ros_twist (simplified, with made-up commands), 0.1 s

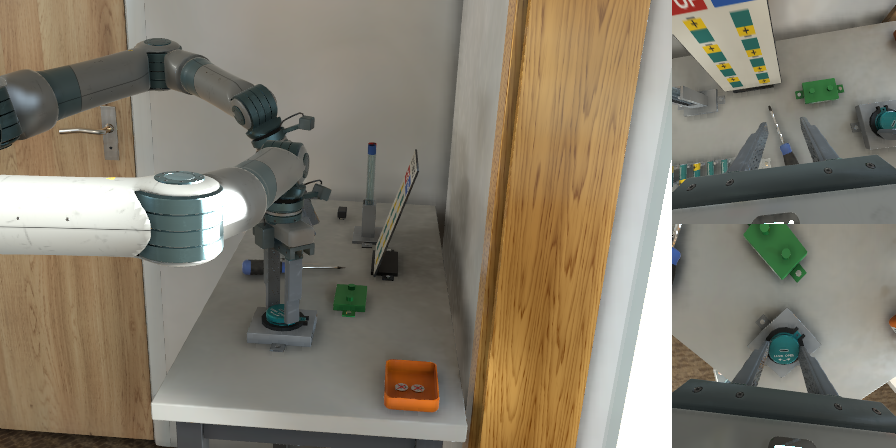R 607 107 46, 0 0 -100, 54 -84 0, 55. L 649 345 111, 42 -3 -91, -9 -100 0, 60. Base. Camera 671 -1035 623, 2 94 -35, 100 -1 3

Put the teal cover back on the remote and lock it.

right_twist: {linear: {x: 0.001, y: 0.003, z: 0.010}, angular: {x: 0.00, y: 0.00, z: 0.00}}
right_gripper: {position: 0.045}
left_twist: {linear: {x: 0.000, y: 0.000, z: 0.000}, angular: {x: 0.00, y: 0.00, z: 0.00}}
left_gripper: {position: 0.060}
cmd_vel: {linear: {x: 0.000, y: 0.000}, angular: {z: 0.00}}
